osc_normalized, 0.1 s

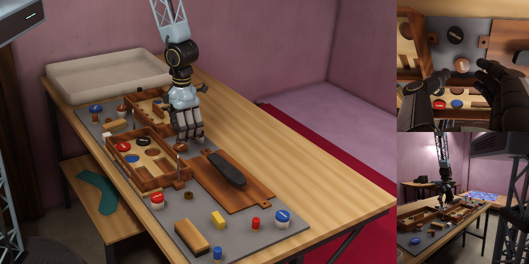R 574 302 93, -1 0 -100, 66 -75 -1, 55, tips 0 -41 176, 30 38 178, 0 38 178, -30 38 178. Camera 889 -1025 891, -16 85 -51, 98 20 2

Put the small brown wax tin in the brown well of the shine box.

[-0.005, -0.001, -0.069, 0.000, 0.000, 0.000, 0.20, 0.000, 0.000, 0.000, 0.000, 0.000, 0.000, 0.000, 0.000, 0.000, 0.000, 0.000, 0.000]
